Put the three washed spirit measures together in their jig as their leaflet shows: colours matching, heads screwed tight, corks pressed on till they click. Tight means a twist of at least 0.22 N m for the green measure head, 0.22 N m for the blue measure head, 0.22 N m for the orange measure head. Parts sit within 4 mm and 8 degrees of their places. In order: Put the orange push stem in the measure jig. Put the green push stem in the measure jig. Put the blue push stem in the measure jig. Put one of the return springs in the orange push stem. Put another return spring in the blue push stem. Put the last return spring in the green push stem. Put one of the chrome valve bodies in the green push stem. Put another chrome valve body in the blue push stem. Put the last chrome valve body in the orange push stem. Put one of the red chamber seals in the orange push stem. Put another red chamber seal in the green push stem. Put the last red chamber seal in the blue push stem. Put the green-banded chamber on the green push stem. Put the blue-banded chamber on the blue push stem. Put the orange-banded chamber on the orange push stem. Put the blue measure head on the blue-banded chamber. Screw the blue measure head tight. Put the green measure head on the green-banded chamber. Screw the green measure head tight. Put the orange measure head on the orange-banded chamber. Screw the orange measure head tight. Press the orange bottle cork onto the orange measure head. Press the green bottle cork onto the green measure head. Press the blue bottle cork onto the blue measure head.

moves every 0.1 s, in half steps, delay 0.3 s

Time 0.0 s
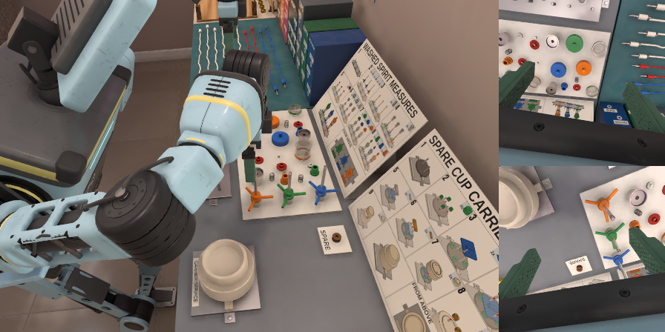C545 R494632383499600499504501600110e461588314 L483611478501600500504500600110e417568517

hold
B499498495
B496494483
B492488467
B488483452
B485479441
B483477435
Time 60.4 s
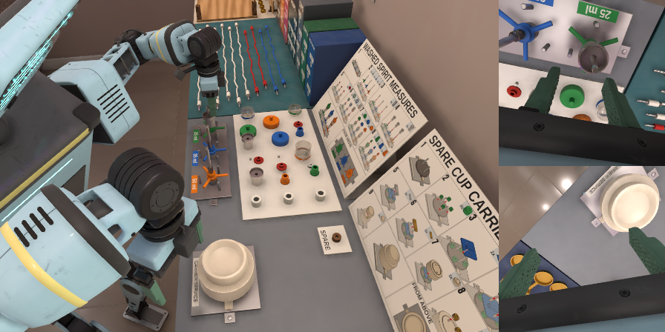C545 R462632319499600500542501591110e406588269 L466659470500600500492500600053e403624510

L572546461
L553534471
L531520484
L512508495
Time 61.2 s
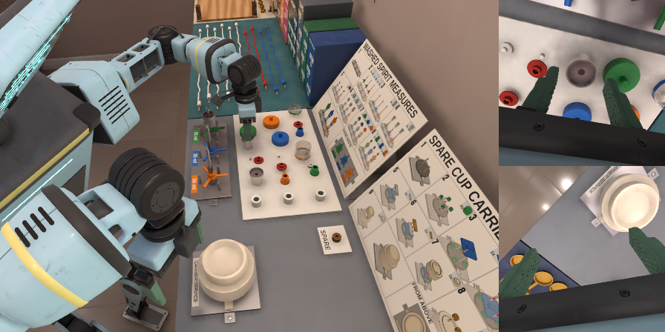C545 R462632319499600500542501591110e406588269 L491673456500600500492500600056e429620503

L500520500
L500528500
L500530500
L500526500
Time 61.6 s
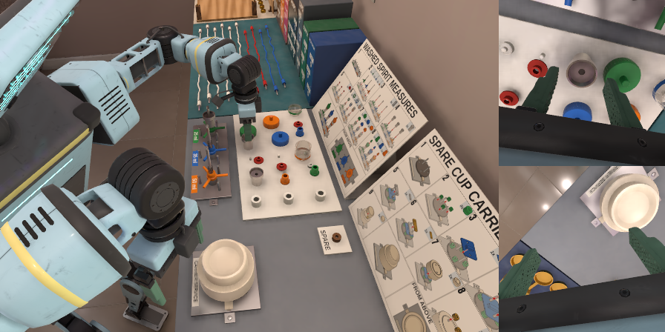C545 R462632319499600500542501591110e406588269 L491673456500600500492500600056e429620503

L500518500
L500510500
L500506500
hold
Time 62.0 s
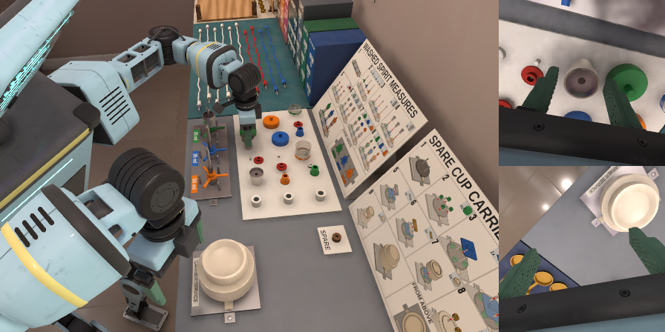C545 R462632319499600500542501591110e406588269 L491680456500600500492500600056e430620503

hold
L500500500500500500479
hold
hold
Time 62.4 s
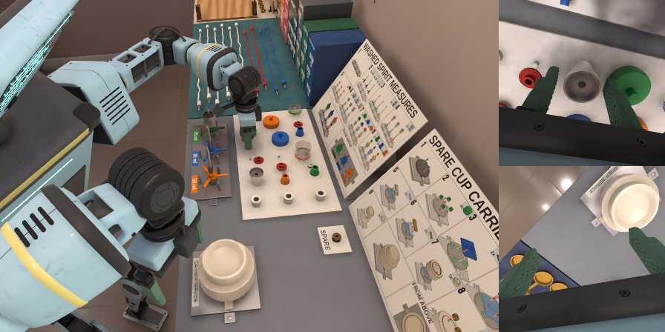C545 R462632319499600500542501591110e406588269 L491681456500600500492500600056e430620503

hold
L500498500
L500484500500500500492
L499466502
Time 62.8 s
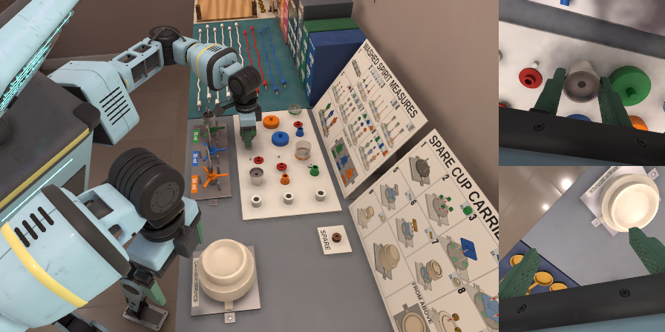C545 R462632319499600500542501591110e406588269 L491681456500600500492500600040e430620503

L491448498
L481436492
L466428485
L454422483
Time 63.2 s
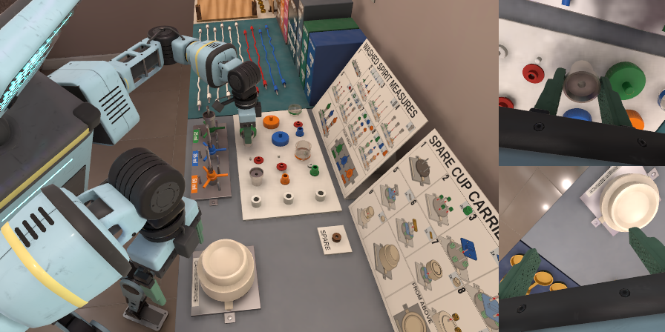C545 R462632319499600500542501591110e406588269 L491676456500600500492500600040e429620503

L447420482
L446420481
L449424481
L453432482
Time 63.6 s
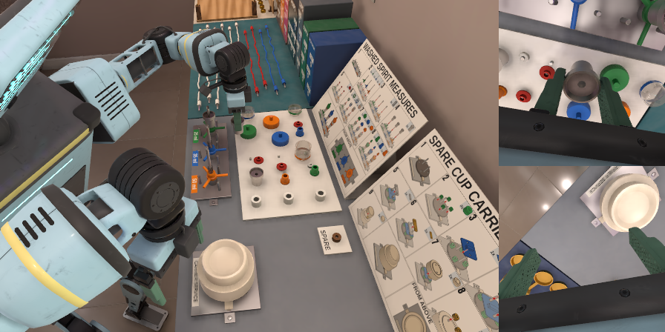C545 R462632319499600500542501591110e406588269 L483660453501600500492500600040e427620504

L450454482
L449480481
L454498483
L465508486
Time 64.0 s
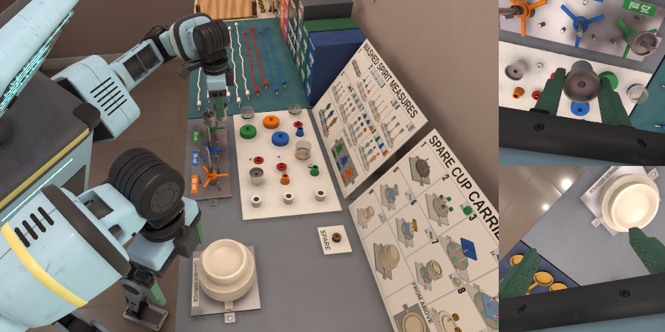C545 R462632319499600500542501591110e406588269 L472644449501600500492500600040e426620504

L479506491
L493502496
L500500500
hold
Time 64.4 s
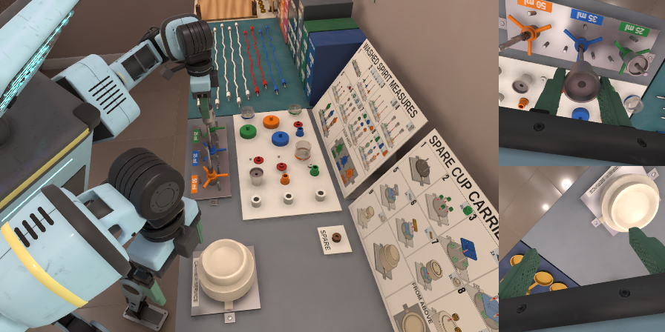C545 R462632319499600500542501591110e406588269 L462644446500600500492500600040e425621505

L500502500
L500514500
L500526500
L500530500
L500530500
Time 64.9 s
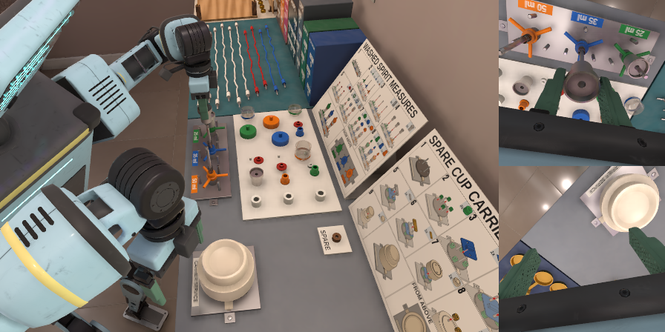C545 R462632319499600500542501591110e406588269 L462644446500600500492500600040e424621505

L499544502
L500558500
L500566500
L500566500
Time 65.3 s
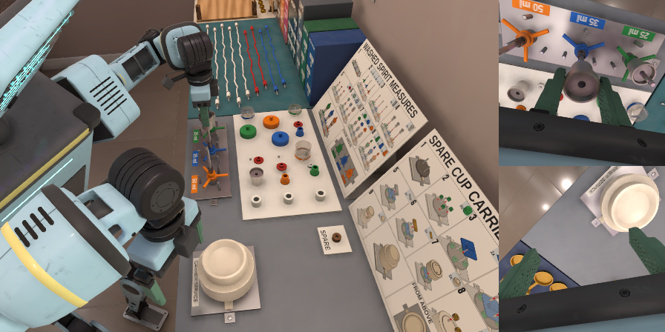C545 R462632319499600500542501591110e406588269 L462653446500600500492500600040e421624506

L498552499
L498534499
L500520500
L500512500
